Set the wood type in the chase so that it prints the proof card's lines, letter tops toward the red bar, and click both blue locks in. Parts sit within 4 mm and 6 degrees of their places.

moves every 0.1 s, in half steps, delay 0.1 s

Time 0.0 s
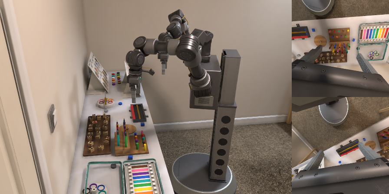C525 R531648676500600500483500402110e556571738 L486650574500600500483500401110e549578562

hold
R500498500 L500498500
R500490500e500492500 L500492500e500492500
R500482500e500482500 L502482501e500482500
R502472501e499472502 L502472501e501472498
R502466501e499464502 L502464501e500464500
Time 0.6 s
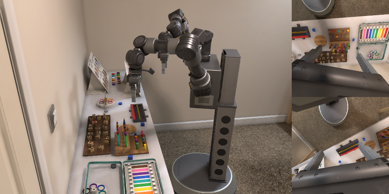C525 R531646676500600500483500401110e556567738 L486647574500600500483500401110e549575562

R500456500e502458501 L500456500e500458500
R499450502e505454498 L500450500e500454504
R500448500e505454498 L500448500e502454505
R502452501e503456499 L500450500e500454504
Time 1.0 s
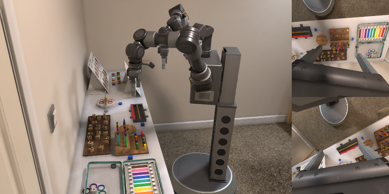C525 R531636676500600500483500401110e557558738 L486637574500600500483500401110e549565562

R502456501e500458500 L500456500e499456502
R500458500e500458500 L500458500e500458500
R498460499e498458499 L500462500e499460497
R500458500e500458500 L499458502e500458500
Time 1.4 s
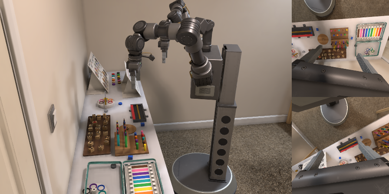C525 R531627676500600500483500401110e557549738 L486628574500600500483500401110e549556563

R500460500e499458502 L500460500e500458500
R502458501e500458500 L502456501e500458500
R499458502e500458500 L502456501e501458498
R500460500e499458502 L500458500e500458500
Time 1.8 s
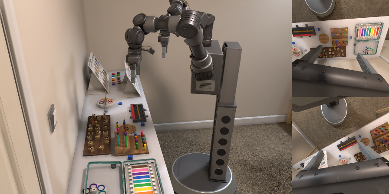C525 R531618676500600500483500401110e557540738 L486619574500600500483500401110e549548563

R500458500e500458500 L500458500e500458500
R500456500e500458500 L500458500e500458500
R500458500e500458500 L500460500e498460499
R502458501e500458500 L500458500e500458500
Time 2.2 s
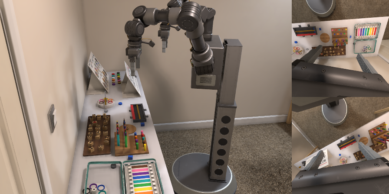C525 R531609676500600500483500401110e557531738 L486610574500600500483500401110e549539563

R502460501e499458502 L499458502e500458500
R500458500e499458502 L499458502e500458500
R500456500e500458500 L502456501e500456500
R500458500e500458500 L502458501e500458500
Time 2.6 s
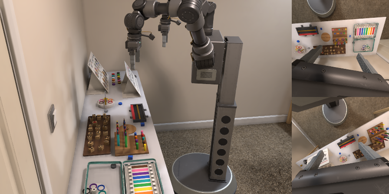C525 R531600676500600500483500401110e557523738 L486601574500600500483500401110e549530563

R500456500e500456500 L500456500e500456500
R500456500e500456500 L500456500e500456500
R500458500e500456500 L500456500e500456500
R502458501e499458502 L500458500e501458498
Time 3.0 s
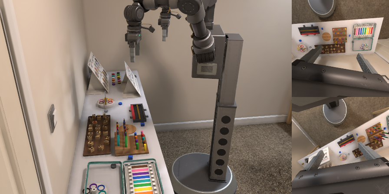C525 R531591676500600500483500401110e557513738 L486592574500600500483500401110e549521563

R501458503e499458502 L500458500e500458500
R499460502e499458502 L502460501e501460498
R500464500e496460500 L502462501e500460496
R500472500e493464501 L500472500e497466492
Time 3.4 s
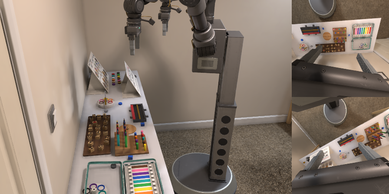C525 R531583676500600500483500402110e557505738 L486584574500600500483500401110e549512562

R500480500e496476500 L500482500e498476495
R500490500 L500492500e499490497
hold
hold
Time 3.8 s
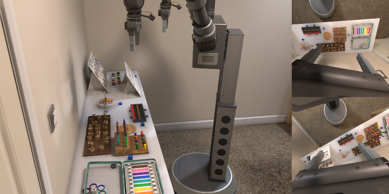C525 R531579676500600500483500401110e556501738 L486581574500600500483500401110e549509561

hold
B502500498
B510500487
B523499469
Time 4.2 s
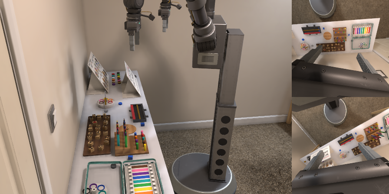C525 R530579677500600500481500402110e555501739 L484580575500600500482500402110e546509563

R490502506 L487502507 B535499453
B543498444
B546497440
B544498441
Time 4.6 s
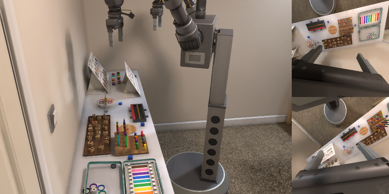C525 R513580695500600500465500406110e550501752 L450581603500600500465500406110e511509579

B535498455
B524499469
B510500487
L515494485
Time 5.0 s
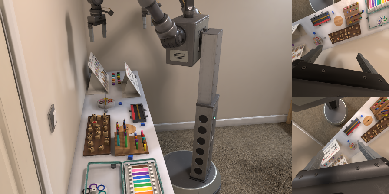C525 R505580708501600499456500410110e547501760 L433581623501600499456500410110e492509592

hold
R501498494
L495502505
hold
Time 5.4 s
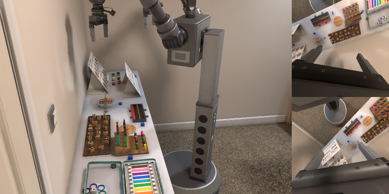C525 R507579706500600500456500410110e547501759 L435580620500600500457500410110e492509592

hold
hold
hold
hold
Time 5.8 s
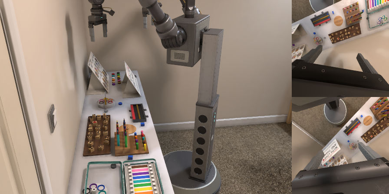C525 R506579707500600500456500410110e547501760 L435580621500600500456500410110e492509592

hold
E492502
E471508
E447515
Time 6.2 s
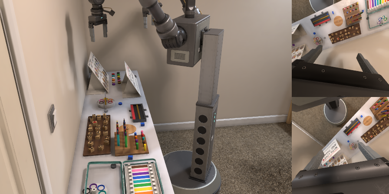C525 R506579707500600500456500410110e548501760 L435580621500600500456500410110e492509592

E435519
E445516
hold
hold
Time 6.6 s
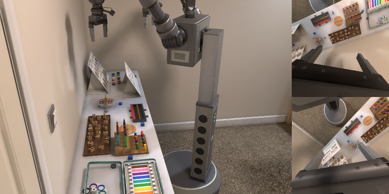C525 R506579706500600500456500410110e548501760 L435580621500600500456500410110e492509592

hold
hold
hold
hold
hold
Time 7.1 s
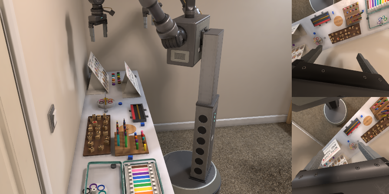C525 R506579707500600500456500410110e548501760 L435580621500600500456500410110e492509592

E508500
E532500
E562500
E583500
E585500
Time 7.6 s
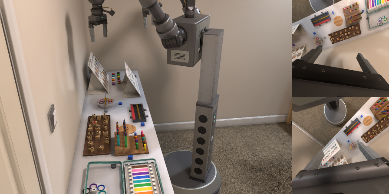C525 R506579707500600500456500410110e548501760 L435580621500600500456500410110e492509592

E564500
hold
hold
hold
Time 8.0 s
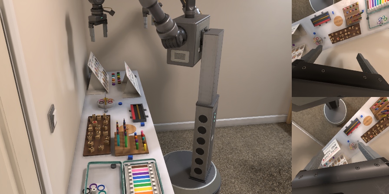C525 R506579707500600500456500410110e548501760 L435580621500600500456500410110e492509592

hold
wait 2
R501500503
R509500522500506500500
R518500545500514500500
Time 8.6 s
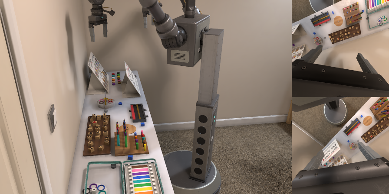C525 R506579707500600500456500410110e548501761 L435580621500600500456500410110e492509592

R528500571500522500500
R534500589500528500500
R539500599500530500500
R539500599500532500500
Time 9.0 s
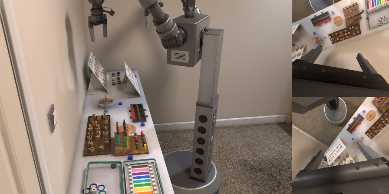C525 R512579722500600500442500419110e555502777 L435580621500600500456500410110e492509592

R538498596500532500500
R538498596501530498500e561510573
R538500596501530498500e566512566
R540500597503530499500
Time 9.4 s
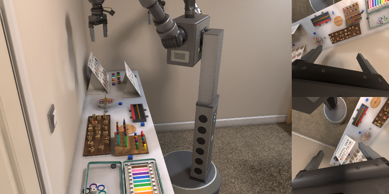C525 R520579743500600499425500434110e568505794 L435580621500600500456500410110e492509592

R540500597502530501500
R539498599502532501500
R537498598500532500500
R537500598501532498500e568520541
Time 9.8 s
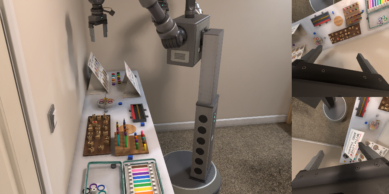C525 R529579763499600499412499453110e582510807 L435580621500600500456500410110e492509592

R537500598503530499500e577510523
R538498596503530499500e575510516
R537496594502530501500e569508509
R534498589502528501500e558510510
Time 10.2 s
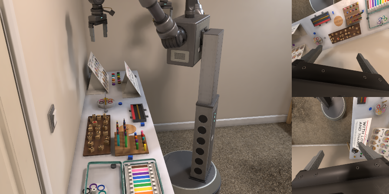C525 R537579783500600499404500473110e597513811 L435580621500600500456500410110e492509592

R529498574503522499500e542510508
R519498553503516499500e527506501
R509498529503510499500e514500496
Re506496496
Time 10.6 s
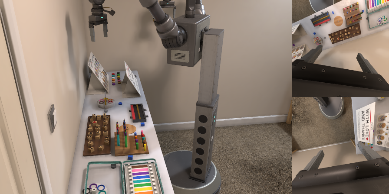C525 R543579797500600499401500488110e604515812 L435580621500600500456500410110e492509592

hold
hold
hold
L500500500
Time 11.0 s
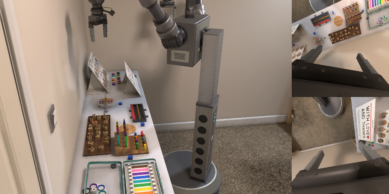C525 R543579797500600500401500489110e604515812 L435580621500600500456500410110e492509592

L500502494500502500500
L500504481499504502500
L499510466501508503500
L500514451502512505500
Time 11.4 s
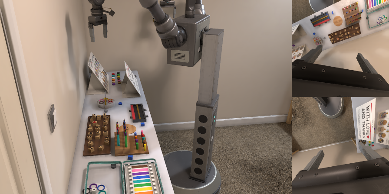C525 R542579798500600500401500489110e604515812 L435581619499600500455500411110e493510589

L500522439502516505500
L503528431502520505500e523518453
L506540424502524505500e526524445
L509550420502526505500e526534437
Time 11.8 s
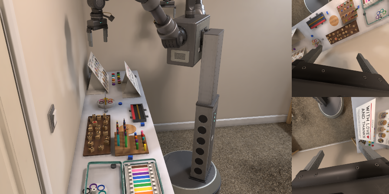C525 R542579797500600500401500489110e604515812 L435586605496600503444500417110e498514578

L513562420502532505500e527544429
R500500500 L518574419504538506500e529554425
L524586426504542506500
L529594436505546504500
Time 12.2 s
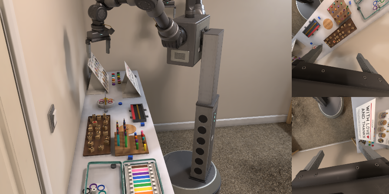C525 R542579798500600500401500489110e604515812 L438600589493600507425500434110e504526562

L534600451508550503500
L535604466508556503500e520586437
L538610484509562503500e514594443
L536616500509568505500e504598453
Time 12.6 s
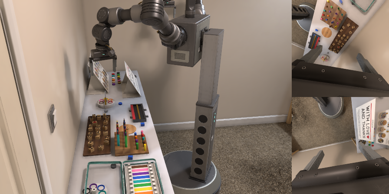C525 R543579797500600500401500489110e604515812 L445622579495599515406500467110e508543549

L535618521511574506500e494598462
L532616541512580508500e485600471
L529610557511584510500e472602484
L527604573512590513500e465598492
